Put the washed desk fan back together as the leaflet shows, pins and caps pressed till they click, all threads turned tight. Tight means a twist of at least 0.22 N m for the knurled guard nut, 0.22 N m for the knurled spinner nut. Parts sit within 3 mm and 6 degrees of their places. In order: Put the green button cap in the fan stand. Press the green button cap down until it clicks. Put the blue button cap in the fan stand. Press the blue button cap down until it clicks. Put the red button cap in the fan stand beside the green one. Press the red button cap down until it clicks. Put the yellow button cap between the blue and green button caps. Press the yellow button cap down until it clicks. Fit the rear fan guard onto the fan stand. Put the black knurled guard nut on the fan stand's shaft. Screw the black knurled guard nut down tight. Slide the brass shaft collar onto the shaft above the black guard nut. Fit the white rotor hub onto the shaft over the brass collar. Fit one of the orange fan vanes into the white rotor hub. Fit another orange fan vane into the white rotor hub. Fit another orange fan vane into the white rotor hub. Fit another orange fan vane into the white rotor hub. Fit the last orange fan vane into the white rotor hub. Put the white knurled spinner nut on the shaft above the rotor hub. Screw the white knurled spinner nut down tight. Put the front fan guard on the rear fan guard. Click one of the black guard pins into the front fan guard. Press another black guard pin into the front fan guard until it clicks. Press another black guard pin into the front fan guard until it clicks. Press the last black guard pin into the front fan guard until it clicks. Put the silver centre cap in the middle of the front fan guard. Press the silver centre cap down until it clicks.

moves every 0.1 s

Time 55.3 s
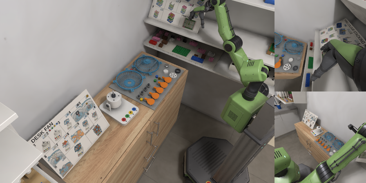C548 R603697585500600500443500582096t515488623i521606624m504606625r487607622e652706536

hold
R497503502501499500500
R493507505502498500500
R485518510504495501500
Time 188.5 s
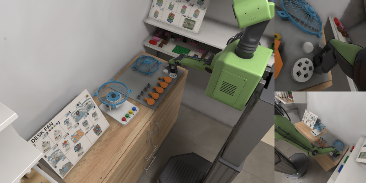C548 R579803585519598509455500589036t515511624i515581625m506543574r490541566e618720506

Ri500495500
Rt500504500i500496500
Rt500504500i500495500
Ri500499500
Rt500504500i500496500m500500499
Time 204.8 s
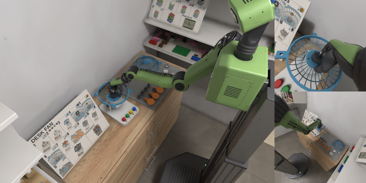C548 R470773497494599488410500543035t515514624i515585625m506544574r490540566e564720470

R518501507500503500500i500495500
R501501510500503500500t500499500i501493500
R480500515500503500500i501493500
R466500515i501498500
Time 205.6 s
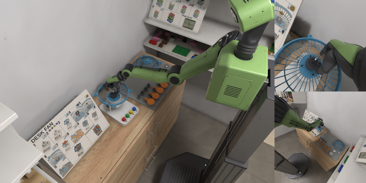C548 R464773500494599488410500544036t509511624i515580625m506544574r490540566e557713475

R502500477500495500500t508504501
R506500482t509505501
R514500490t508507500
R517500502500502500500
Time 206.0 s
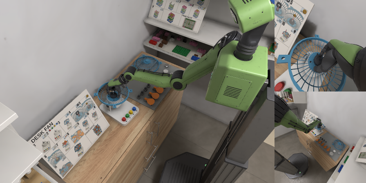C548 R466773494494599487408500540032t518514625i515580625m506544574r490540566e561717470

R518500511500504500500t499500500
R520501510500504500500t497498500
R518501506500503499500i500495500
R501501510500503499500t498498500i500494500
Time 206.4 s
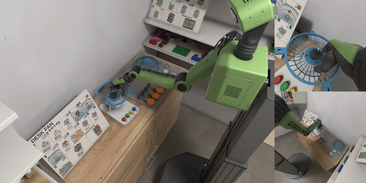C548 R473773498494599488411500545034t516514624i515583625m506544574r490540566e568722470

R480501515i500493500
R467501515500501500500i500497500
R468500510i500501500
R486499498500499500500
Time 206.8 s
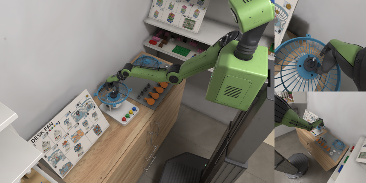C548 R462773503494599488411501546037t511509624i515578625m506544574r490540566e556712476

R503499487500497501500t503504500
R506500479500496501500t506505500i500503500
R503500477500495500500t508504500i500501500
R506500481t508505500
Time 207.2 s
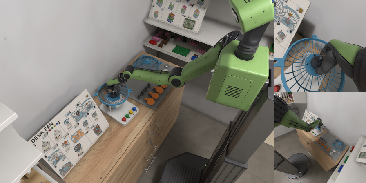C548 R464773496494599488409500540037t513510624i515581625m506544574r490540566e558714473

R513500490t508506500
R517501502500502500500t504505500
R518500510500504500500t499500500
R520500509500504500500t497498500i500497500
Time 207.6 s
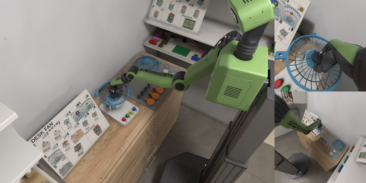C548 R470773497494599488410500543034t518515624i515585625m506544574r490540566e564720470

R518501506500503499500i500495500
R500501510500503499500t498498500i500493500
R480500515i500493500
R466500515500501500500i500497500
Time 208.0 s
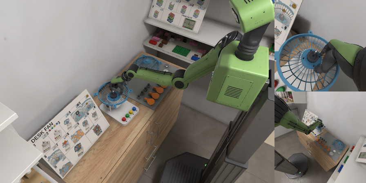C548 R468773502494599488411500546033t515513624i515578625m506544574r490540566e564718473

R467501510i500501500
R486500498500499501500
R503499486500497501500i500504500
R506500478500495500500t506505501i500503501
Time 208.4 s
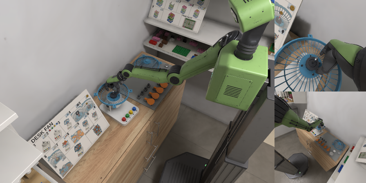C548 R463773502494599488410500545036t509511624i515580625m506544574r490540566e557713475

R502500477500495500500t507504501
R506500482500497500500t508505501
R513501490t508507500
R517501502500502500500t505505500
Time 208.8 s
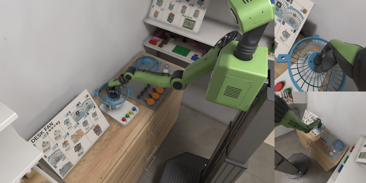C548 R467773494495599488408500540032t518515625i515582626m506544574r490540566e561717470

R518500511500504500500t499500500
R521500510500504500500t497498500i500497499
R518500506500503500500i500495499
R499500509500503500500i500493499
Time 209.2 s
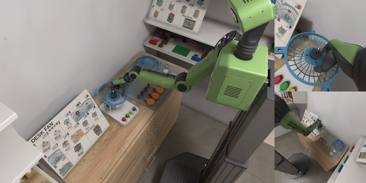C548 R473773498493599488411500545033t517515625i515583625m506544574r490540566e568722470

R479501515t498498500
R466501516500501500500t498498500
R467501510t499499500i500501501
R486499498500499500500
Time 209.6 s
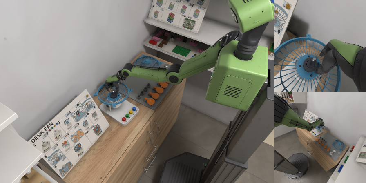C548 R462773504494599488411500546036t511509624i515576625m506544574r490540566e556711477

R504500486500497500500t503503500i500505501
R506501478500496500500t506504500i500504500
R502501476500495500500t507503500i500502500
R506500481t508504500i500501500
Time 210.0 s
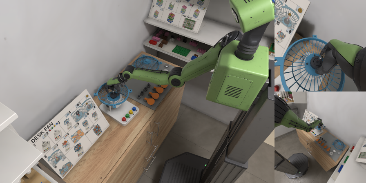C548 R464773496494599488409500540037t511511624i515581626m506544574r490540566e558714473

R513501488t510505501i500499500
R517500502500502500500
R518500511500504500500t499500500
R520500510500504500500
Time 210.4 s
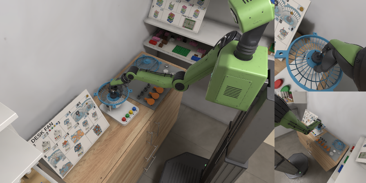C548 R470773497494599488410500543034t517515625i515584626m506544574r490540566e564720470

R518500506500503500500t497498500i500495500
R500500510500503499500i501494500
R480501515500502499500t498498500i501494499
R466502516
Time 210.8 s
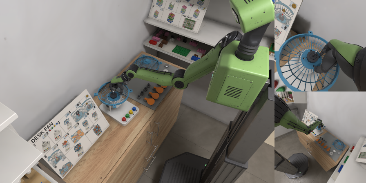C548 R468773501494599488411500546033t515513625i515578625m506544574r490540566e563718473

R467501510i500501500
R486499498500499500500
R504500486500497501500i499506501
R506501478500496500500t506504500i500505500
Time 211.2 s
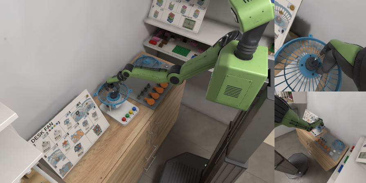C548 R463773502494599488410500544035t510512624i515580625m506544574r490540566e557713475

R502501477500495500500t508503500i500503500
R502500485i500501500
R506501492t509506500i500499500
Rt506506500
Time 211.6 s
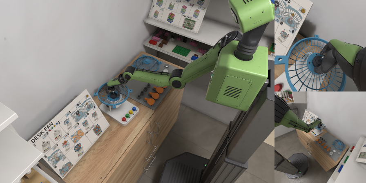C548 R465773495494599488408500540034t517513624i515581625m506544574r490540566e560716471

hold
Ri500499500
Rt499502500
R501500499t498501501
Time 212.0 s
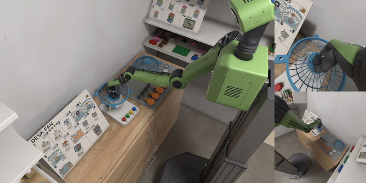C548 R465773495494599488408500540032t519515624i515580625m506544574r490540566e560716471

R504500497t497501501
R508500497
R512500503500502500500t498498500
R515501510500504500500t498498499
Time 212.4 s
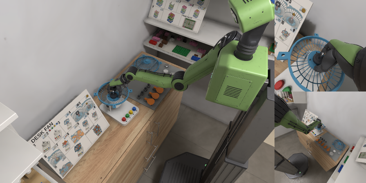C548 R468773495494599487409499541033t516516625i515584625m506544574r490540566e563719470

R519501510500504499500
R518501507500503499500i500494500
R501501511500503500500i500493500
R481502515t499498500i501493500
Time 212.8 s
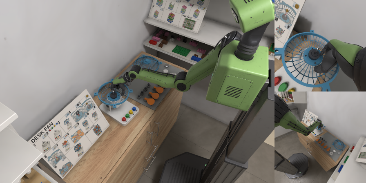C548 R472773500493599488411500546032t516514624i515579625m506544574r490540566e567721471

R467502515500501500500t498498500i500498500
R466501510t499499500i500501500
R485500499500498500500i500503500
R503501487500497500500t504504501i500508501
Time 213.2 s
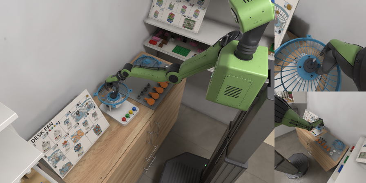C548 R462773503494599488411500545035t510511624i515578625m506544574r490540566e555711476

R506502479500496500500t507505501i500507501
R503501477500495500500
R506500481t509505500
R513501487t512503501i500499500
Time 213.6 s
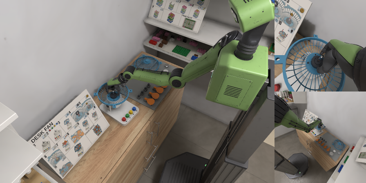C548 R465773496494599488408499540032t506516623i515583626m506544574r490540566e559715472

R517502497499502500500t515500501i500498500
R518502505499504499500t514496501
R520500509500505500500t500497500
R518501508t495498500i500494500
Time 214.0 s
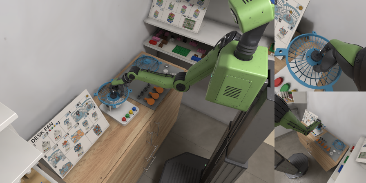C548 R472773497493599488410499544035t521515624i515586626m506544574r490540566e566721470

R501501512500503500500t494498500i500492499
R482501516500503499500t494498500i501493499
R468502515t495498500
R467501509500500500500t498499500i500501500
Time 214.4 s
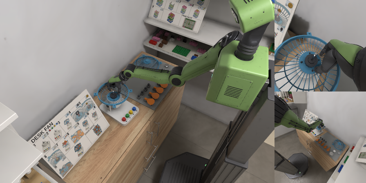C548 R466774502494599488412500547032t515513624i515577625m506544574r490540566e560715475

R485500498500498500500
R504501486500497500500t503503500i499507501
R506502479500496500500t506505500i499507501
R503502477500495500500t508503500i500504501
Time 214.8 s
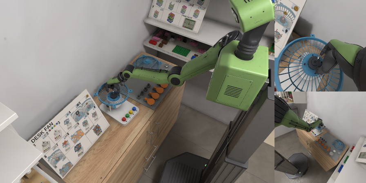C548 R464774500494599488410500543036t509511624i515581625m506544574r490540566e558713474

R506501481t509504500i500501500
R513501487t512504501i500499500
R517502497499502500500t514500502i500498500
R518502506499504500500t511497501
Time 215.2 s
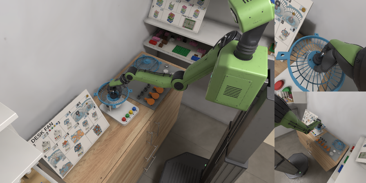C548 R468774495494599488409499542033t519516625i515583626m506544574r490540566e563718470

R521500509500504500500t499498500
R519501508500503499500t496498500i501495500
R501501511500503499500t495498500i501493500
R481501516t494497500i501493500
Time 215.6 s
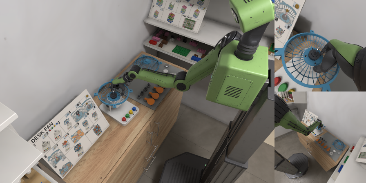C548 R471773500494599488411500546033t517514625i515580626m506544574r490540566e567721471

R468502515500501500500t494498500
R467501509t498499500i500501500
R486501498500499500500t500501500
R503502487500497500500t504503500i499508500
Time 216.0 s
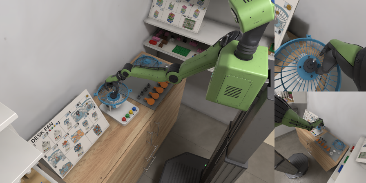C548 R462773503493599488411500546035t510510624i516575625m506544574r490540566e555711477

R506502479500496500500t506505500i499508500
R502502476499495500500t508502500
R502501483t509504500i500501500
R505502490t512504501i500498500
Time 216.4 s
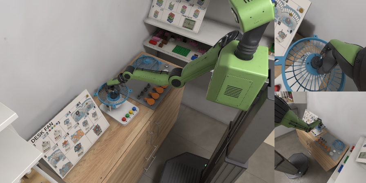C548 R464773497494599488409499541035t506514623i515583625m506544574r490540566e559715472

R505502494t515502501
Rt516500501
R501502495t517498501
Rt518497501
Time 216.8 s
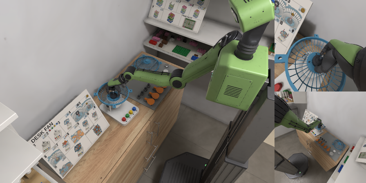C548 R465774495494599487408500540033t520514624i515581625m506544574r490540566e560716471

R500500498500500500500t512499500
Rt497496500i500502500
R503500501t491496500
R503500500t490497500
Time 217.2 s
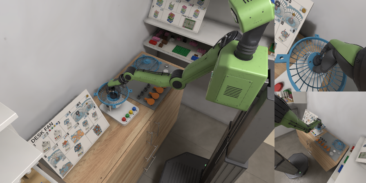C548 R466774495494599487408500540037t519511624i515582625m506544574r490540566e560717471

R501500500
R498500500
hold
hold
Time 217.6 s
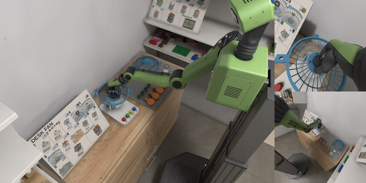C548 R465774495494599488408500540037t515511624i515582625m506544574r490540566e560716471

hold
hold
Rt499506500i500495500
hold
